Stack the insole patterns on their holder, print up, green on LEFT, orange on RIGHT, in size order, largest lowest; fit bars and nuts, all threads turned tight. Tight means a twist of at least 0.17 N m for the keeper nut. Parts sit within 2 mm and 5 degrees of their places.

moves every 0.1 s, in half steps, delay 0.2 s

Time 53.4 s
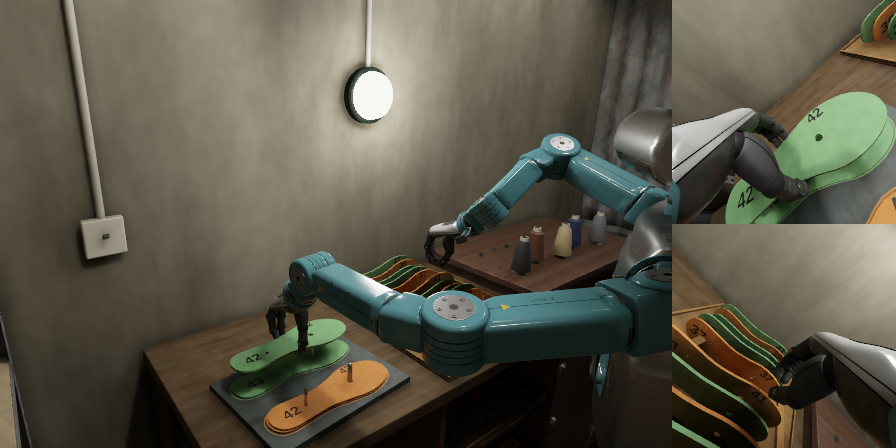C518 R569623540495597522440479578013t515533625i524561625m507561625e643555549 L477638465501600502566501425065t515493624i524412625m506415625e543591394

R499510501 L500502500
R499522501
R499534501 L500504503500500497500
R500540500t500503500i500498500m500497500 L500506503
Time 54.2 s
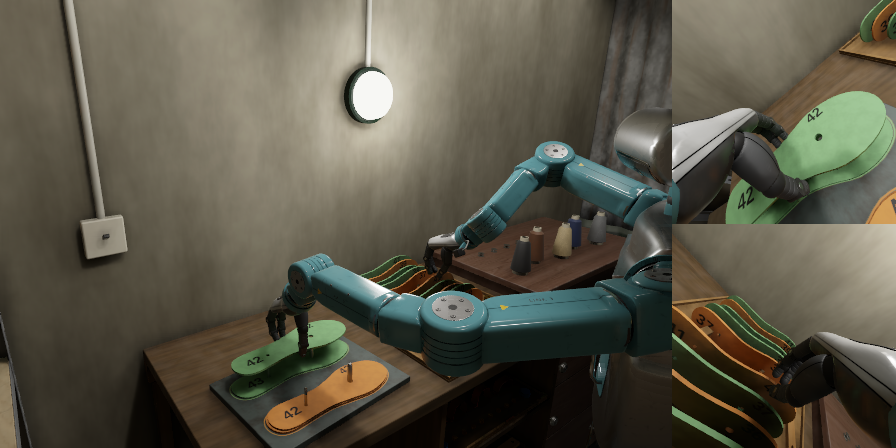C518 R569632540495597522441480578005t515537625i524558625m507556625e640561550 L478640465502600502566500425065t516493624i524412625m506416625e543592395

Rt500501500i500495500m500499500e497494497 L500510500
Rt500502499i499499500m499498499 L500506500
Rt501509497i498497499m499495498
Rt502516494i498495497m499493496
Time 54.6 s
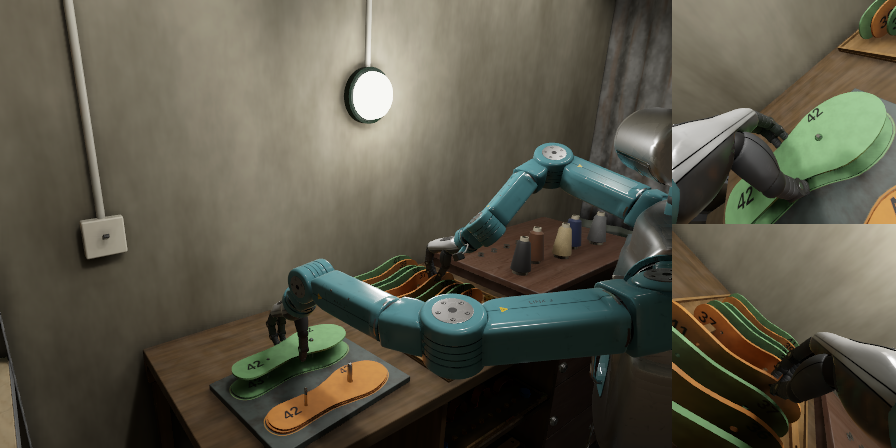C518 R569633540495597522441479578002t515538625i524554626m507554626e640560549 L477642465502600502566500425065t516493624i524412625m506416625e543593395

Rt502519493i498492497m499491496 L500500500
hold
R500498500t502517494 L500500500
R500486500m500491495 L500504500
R500466500i499492496 L500510500
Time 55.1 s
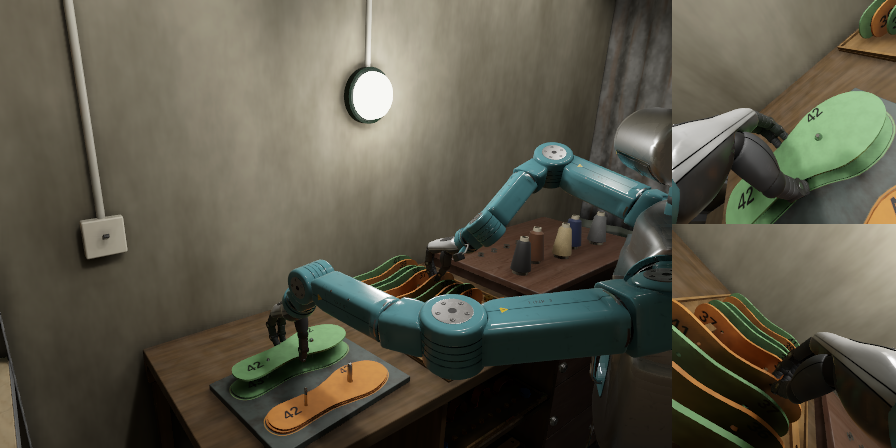C518 R569633540495597522441480578000t515540624i523554626m506554626e640560549 L477643465502600502566500425065t516493624i524412625m506416625e543593395

R500436500 L500518500
R499412499499502501500 L500526500t500487499i499506500m500506499
R497400495496504502500e522448490 L500528500t500496500i500502500m500502500
R494404489492510501500 L500526500t500501500i500499500m500499500
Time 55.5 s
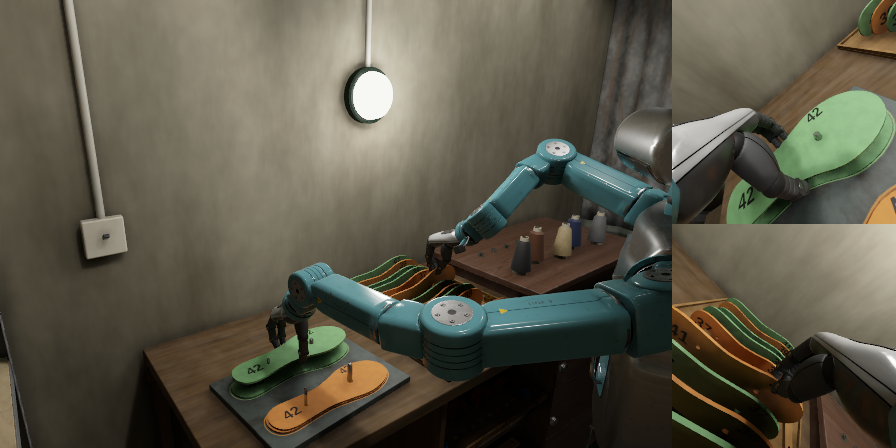C518 R569624540495597522441479578000t515540624i524554625m507554625e643555549 L477645465502600502566500425065t516493624i524412625m506416625e543595396

R484426467478524504500 L500518500t500501500i500499500
R474450448464538508500 L500512500t500501500i500498500m500498500
R465470431451550510500 Lt500502500i500497500m500498500
R461482423444558509500e454512459 L500498500t500505500i500494500m500493500
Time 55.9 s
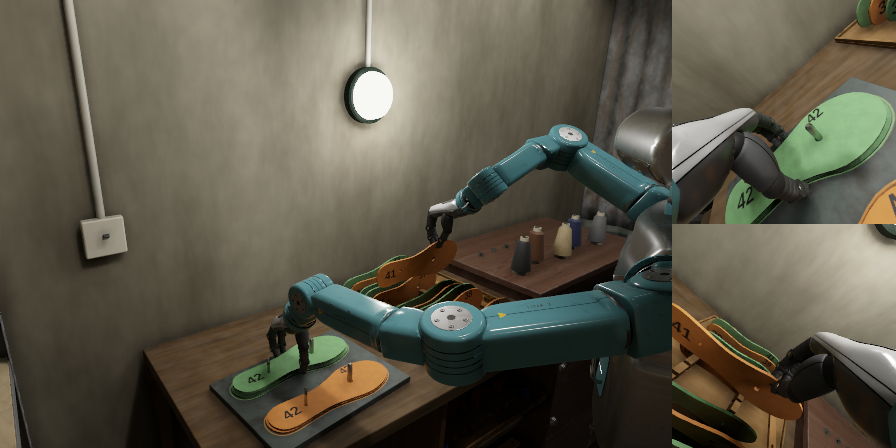C518 R566606535494599511452488587000t515540624i524554625m507554625e642549545 L478650465502600502566500425068t516495624i524410625m506414625e544597396

R462490419441560509500e454516459 L500488500t500508500i500492500m500489500e497486497
R462490416441562512500e461520466 L500476500i500496500
R464492417441562512500e466524472 L501452499
R465492419443560511500e470524476 L507434501503504500500m500499500
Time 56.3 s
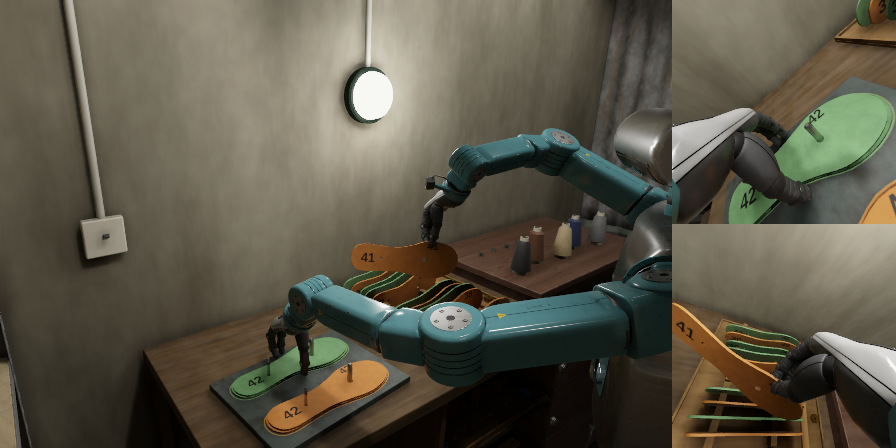C518 R558602517483595474491525597000t515540624i524554625m507553625e632552537 L477649465502600502566500425083t516501624i524402625m506405626e543595396

R469492427448552510500e479520484 L523424510511518502500
R475494438458544508500e488514489 L544426517522532506500
R485496460472528505500 L565424526533548508500
R492498482486514504500t501517493m499493497 L581422532542562510500
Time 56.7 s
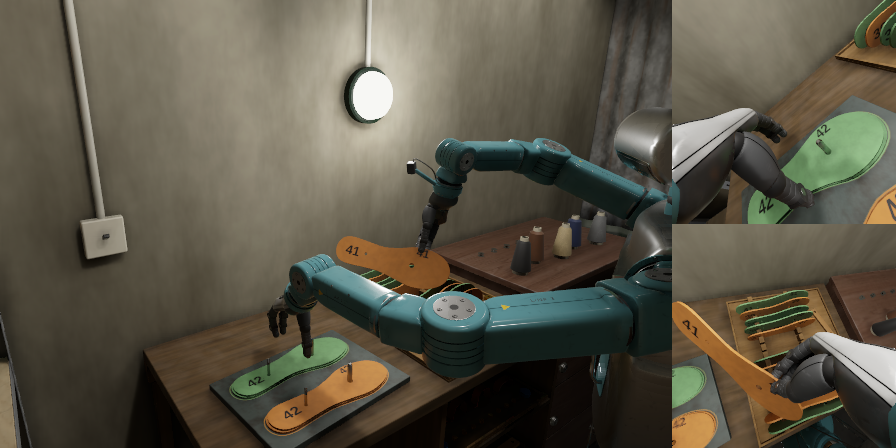C518 R550600500461578451525560576000t516540625i524554625m507553625e627556533 L481635467501600508559506420086t516504624i524403625m506403625e543591389

R497498495 L589420536548568513500
R499500499499500501500 L589420536548570513500
R500500500 L589422536549570511500
L587422540549570511500
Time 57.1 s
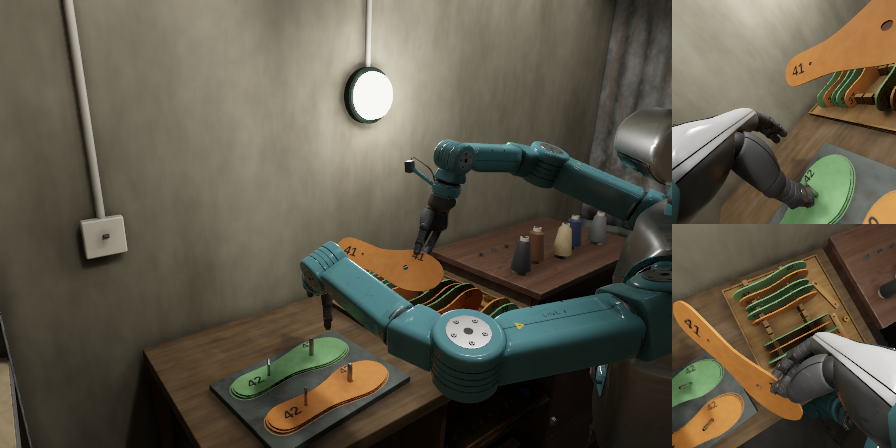C518 R548599495454572448531568567000t516540624i524554625m507553625e627557532 L498618474503593537518536408086t516504624i524403625m506403625e545595382

L585430543546568511500
L581442545542562510500
L564470546532546507500
L545496543519528503500e500510548
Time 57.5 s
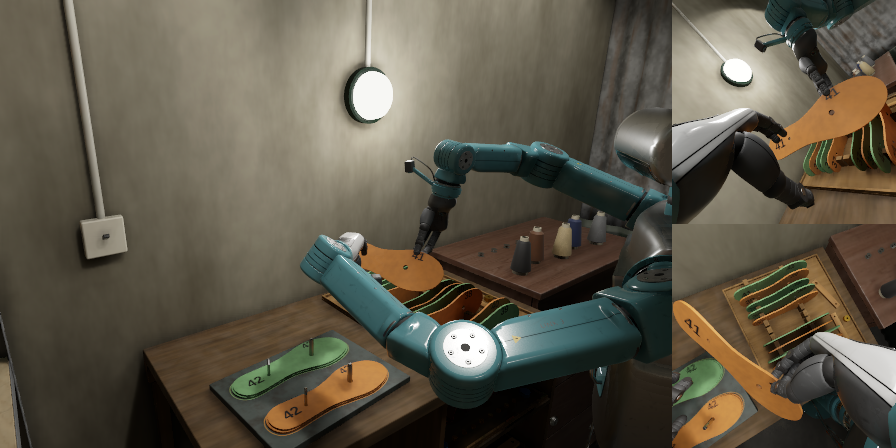C518 R548599495454572448531568566000t516540624i524554625m507553625e627557533 L517602483520577560472563428086t516504624i524403625m506403625e545600392

L527510532510514501500e502508528
L512512519
L503510508
hold
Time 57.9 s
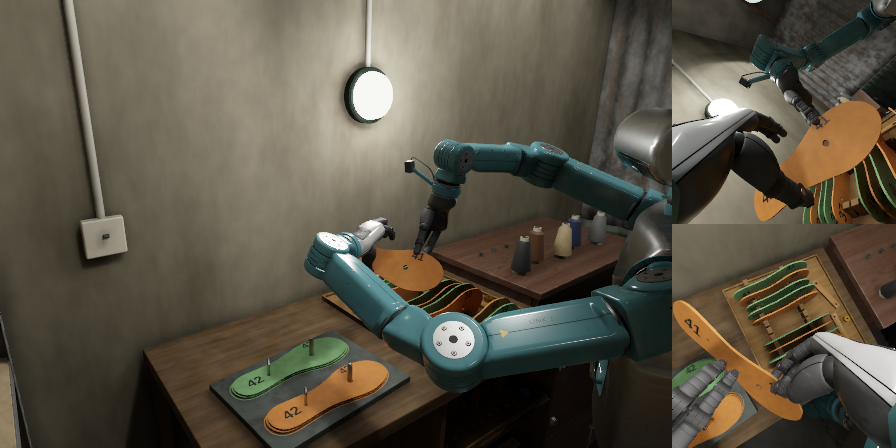C518 R548599496454572448531568567000t516540624i524554625m507553625e627557533 L526600491530570565458571443086t516504624i524403625m506403625e545602399

hold
hold
L503506505501504496500t500499500
L505514510501506493500t500494501i500503500m500502500
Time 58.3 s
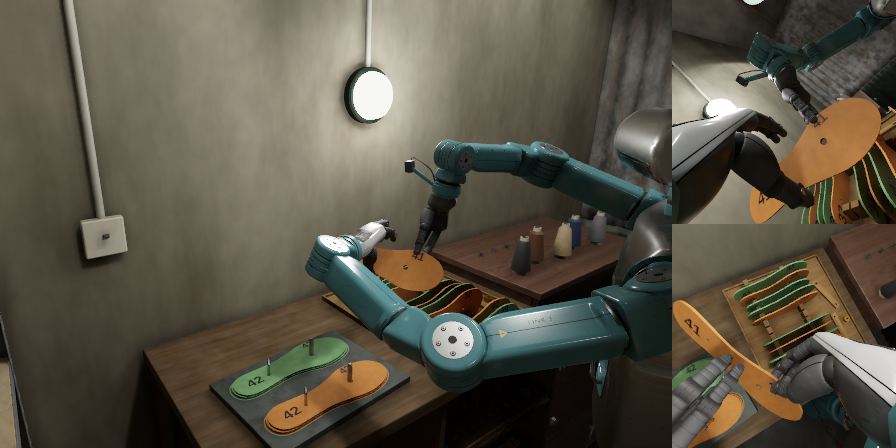C518 R548599495454572448531568567000t516540624i524554625m507553625e627557533 L526601492530570565458571443086t516504624i524403625m506403625e545603399

L507520517501508490500t500497500i500502500
Rt500517493 L508524521501506490500t500497500
L508520518501504496500t500491501i500504501m500505500
L506512511t499499500i500501500m500501500
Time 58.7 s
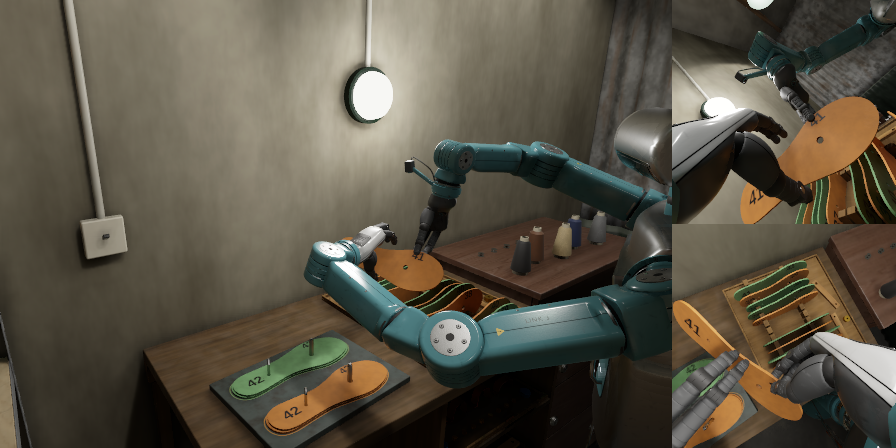C518 R548599496454572448531568567000t516540624i524554625m507553625e627557533 L528605495537567564460574446080t516500625i524405625m506404625e546604404

L503506505500500500500t499502500m500501500
hold
hold
hold
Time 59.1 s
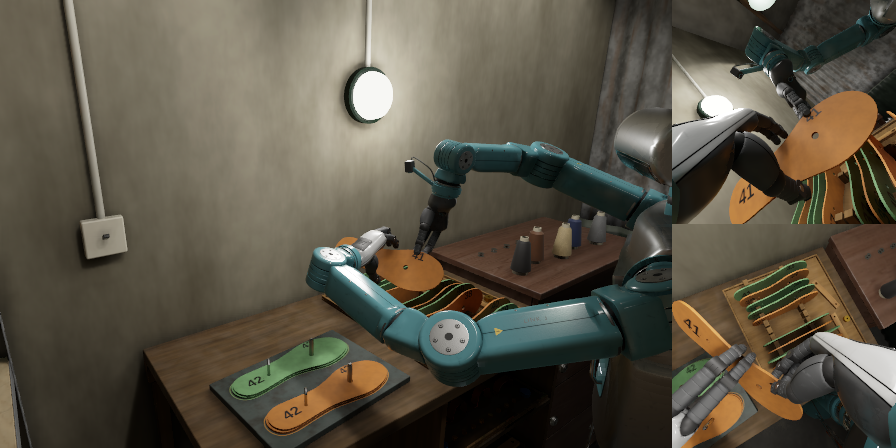C518 R548599496454572448531568567000t515540624i524554625m507553625e627557533 L529606497538566564460575447078t515499625i524406625m506406625e546605406

Lt500500499i500502500m500503500
Lt500498500i500504500m500505500
Lt500497500i500505500
Lt500495500i500505500m500505500
Li500505500m500505500
Lt500496500i500505500m500505500
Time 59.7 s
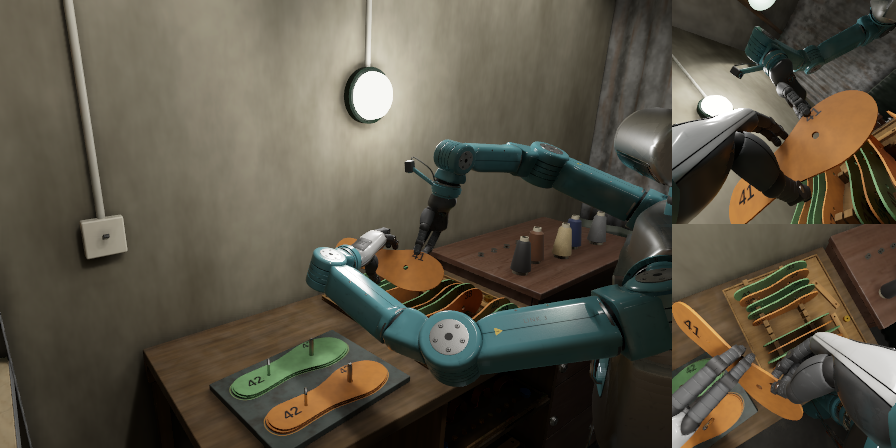C518 R548599495454572448531568567000t515540624i524554625m507553625e627557533 L529606497538566564460575447070t515497625i524411625m506412625e546605406

Lt500501500i500499500m500505500
Li500499500m500505500
Lm500505500
Lt500494500i500503500m500502499
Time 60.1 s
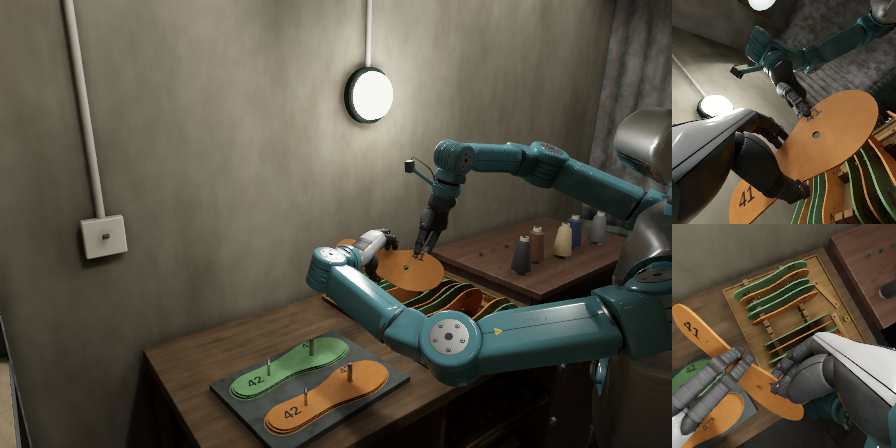C518 R548599495454572448531568567000t515540624i524554625m507553625e627557533 L529606497538566564460575447067t515496625i524411625m506417626e546605406

Lt501487500i500506500m500504499
Lt501482499i499509500m500506498
Lm500507499
Lt501483499i499509500m500509499
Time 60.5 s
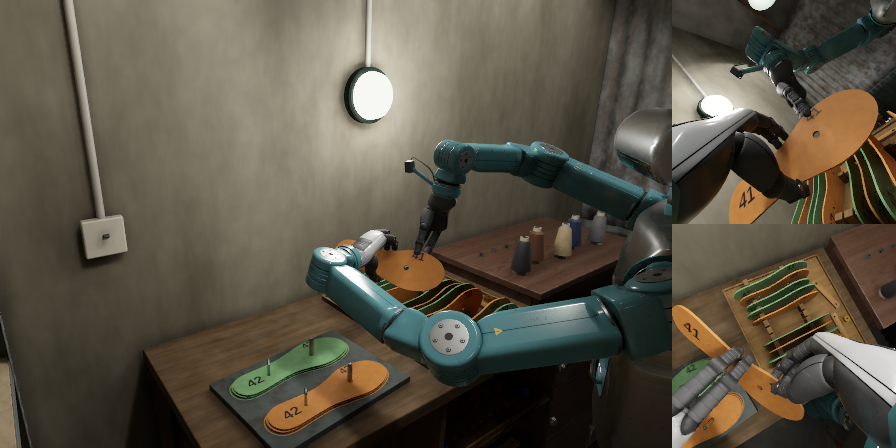C518 R548599495454572448531568567000t515540624i524554625m507553625e627557533 L529606497538567564460574447062t515493624i523413625m506418625e546605406

Rt500517493m499494497 Lt501484499
hold
Lm500509498
Rt500513495i498494498m500496498
R500496500t500504499i499498500m500498500 L500498500
R500494500t500499500i500501500m500501500 L500494500
Rt500499500m500501500
Rt500499500i500502500m500502500
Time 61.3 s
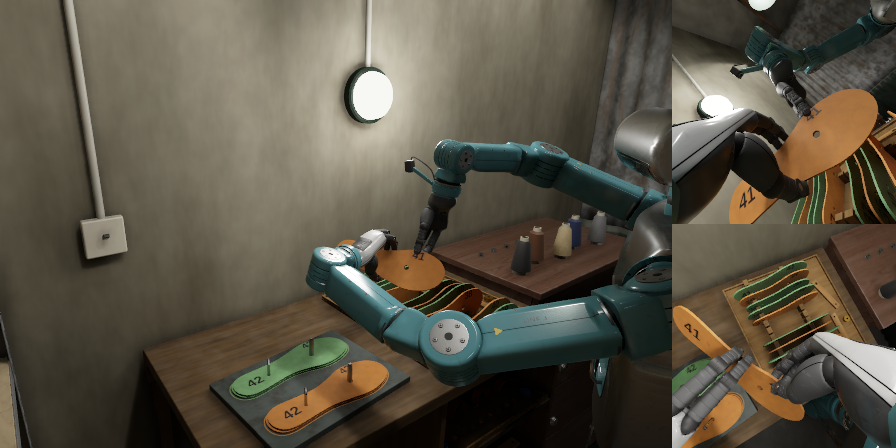C518 R548599496454572448531568567001t515538625i524555625m506554625e627557533 L529606497538566564460574447062t515493624i523414625m506419625e546605406

Rt500498500i500503500m500503500
R502496504t500494500i500506500m500506500
R508484512m500506500
R514472523 L498502496499498499500
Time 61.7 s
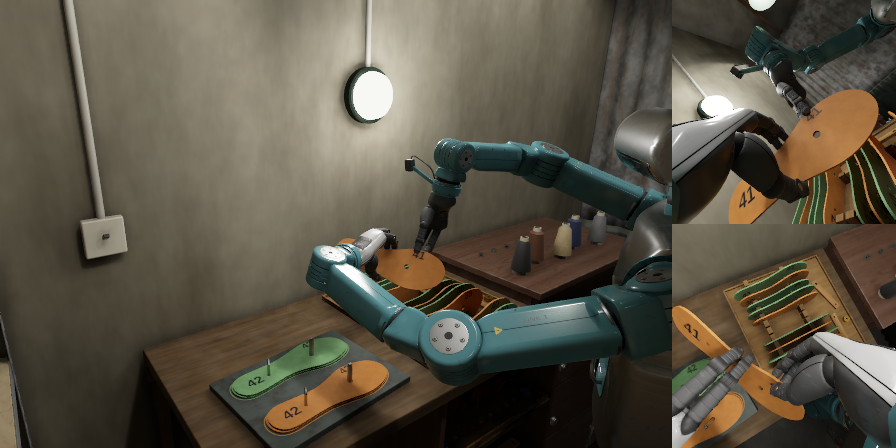C518 R548598496454572448531568567007t515535625i524558625m506557625e627557533 L529606497538566564460574447062t515494624i523414625m506419625e546605406

R515472537504496498500 L492508482491490498500
R512482550511488496500t500501500i500499500m500499500 L482518463483476498500
R500506572525474496500m500499500 L468532434470458498500
R491530591539460495500 L455544409460444494500e509484363
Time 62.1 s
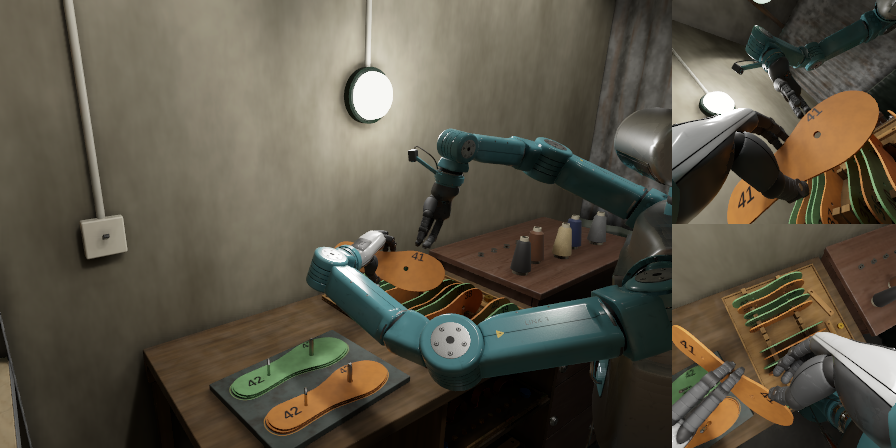C518 R551593504457574449529565570015t515532625i524561625m506561625e630554536 L527608493533570563466571439062t515494624i523414625m506419625e546606399

R487544608546452493500 L450548397454436494500e516460362
R484550617550448491500 L448550395451432494500e521448380
R486554621553448491500 L447552397450432493500e524444404
R486556621553448491500 L445554396451432492500
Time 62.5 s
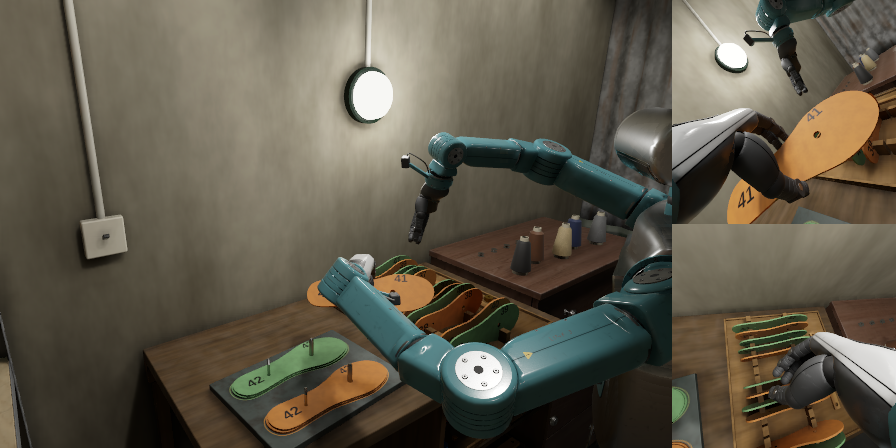C518 R549602526476590464504538592013t515533625i524560625m506561625e630557537 L515619472510588546503546411062t515494624i523414625m506419625e549599371

R485554620552446493500e510520525 L444556397453432493500
R486554618552446493500e517520529 L446558404453434493500
R487554614552448493500e516522527 L454554422461446495500
R488554607549450493500 L467548444471462496500
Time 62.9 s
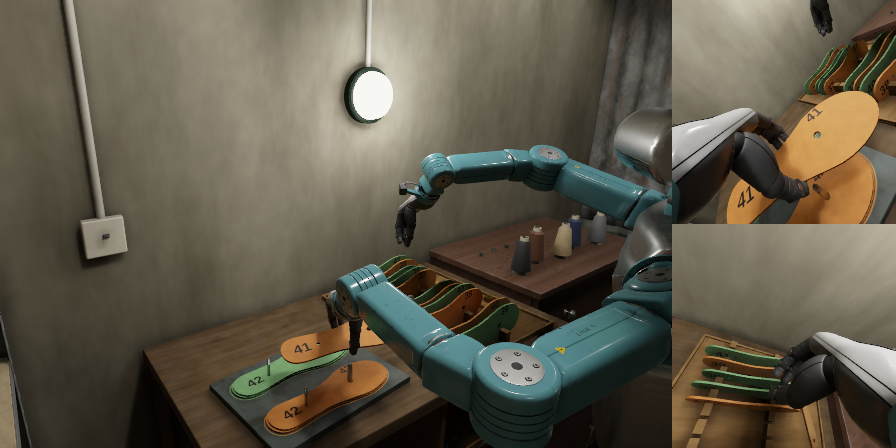C518 R547613553492599494468503595013t515533625i524560625m506561625e632561542 L503631449500599515549513414062t515494624i523414625m506419625e553591360

R491540580538462496500 L481530470484480497500
R495528551523476499500 L495514490
R497514524511488499500 L500502500499498501500
hold
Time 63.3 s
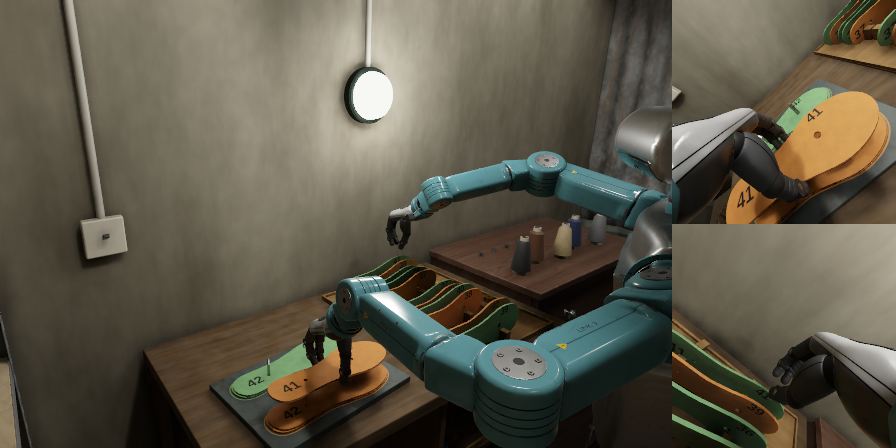C518 R546622571494598519443481580013t515533625i524560625m506561625e635566547 L498638441500600502564501423062t515494624i523414625m506419625e553591360

R500500500
L500500500
R500502500
R499512499 L500502500501502499500
R499522499 L499504501501502496500
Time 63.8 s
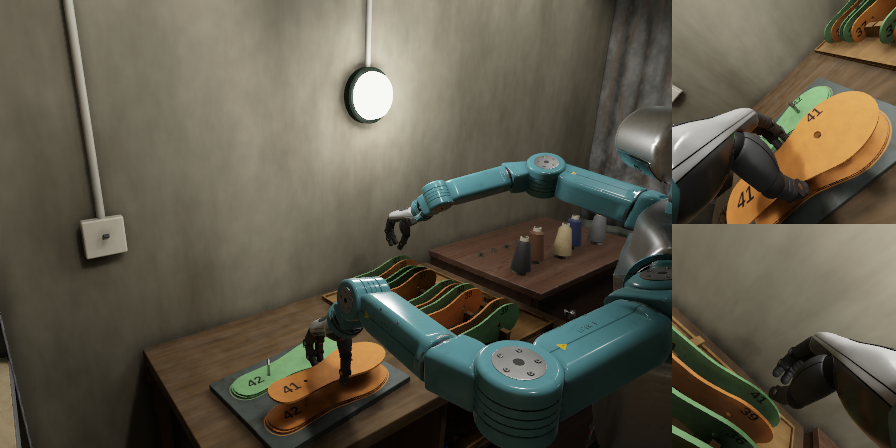C518 R546623573494598521441479578013t515533625i524560625m506561625e635567547 L498638441499600502564502423062t515494624i523414625m506419625e553591360

R499534499499498501500 L499504501502500494500
R499540501t500504500i500498500m500498500 L500506503504500496500
R500538500t500506500i500496500m500496500 L501508501
R500530500t500506500i500495500m500495500 L500510500
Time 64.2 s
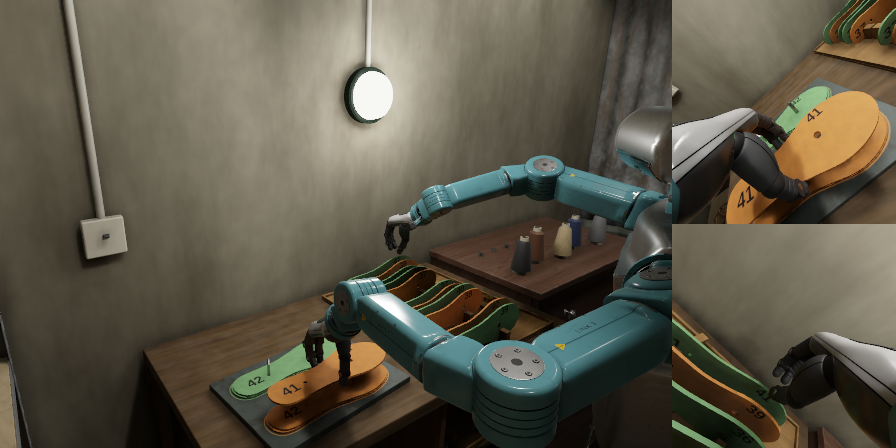C518 R545628572494598521441480578012t515533625i524560625m506560625e635570548 L498639441503600503564501423062t515494624i523414625m506419625e552591361

R500518500t500506500i500495500m500495500 L499512499
R500508500t500506500i500495500m500495500 L500514500
Rt500503499i499499500m500499500 L500510500
Rt501509497i498497499m500497498 L500506500
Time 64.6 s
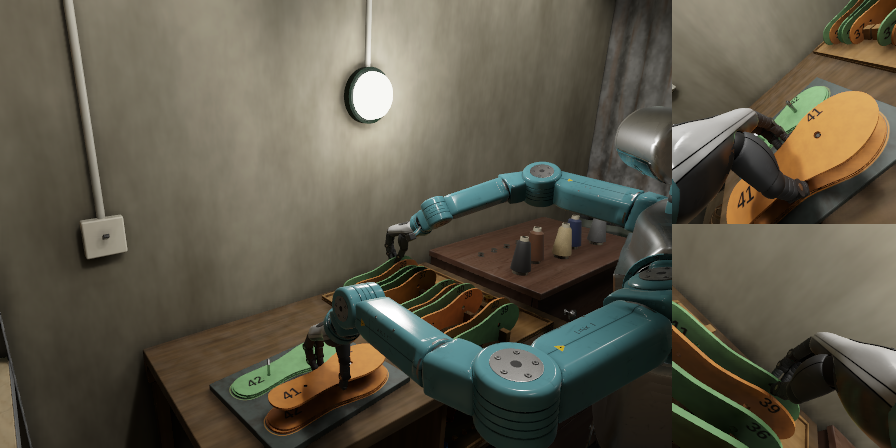C518 R545633572493598521441480578002t515539625i525556626m506556626e634573548 L498642441503600504563501423062t515494624i523414625m506419625e553592361

R500504500t502515494i498494497m500495496
Rt502518492i498492496m499492495
Rt502517493m499492496
Rt502516494
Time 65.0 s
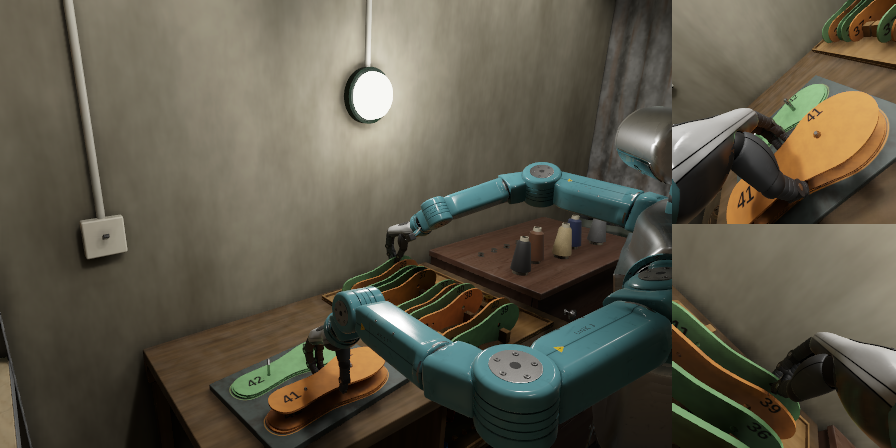C518 R545634572493598521441480578000t515541624i524555626m507556625e634573548 L498643441503600504563501423062t515494624i523414625m506419625e553592361

R500498500 L500500500
R500484500e501484499 L500504500
R500462500 L500510500
R500430500 L500520500
